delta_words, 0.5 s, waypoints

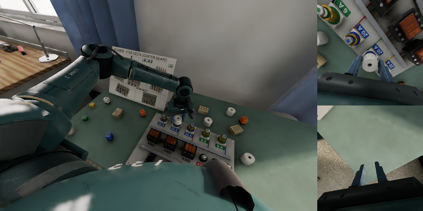R 521 374 -24, -1 100 0, 71 0 71, 29. L 97 485 354, 1 100 0, -98 1 -21, 48. Base. Head 25 47. Camera 545, 0 73 68, 100 0 0

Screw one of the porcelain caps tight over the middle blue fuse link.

R left 1 tipaway 0 L down 1 ccw 55 close 40 B500500500
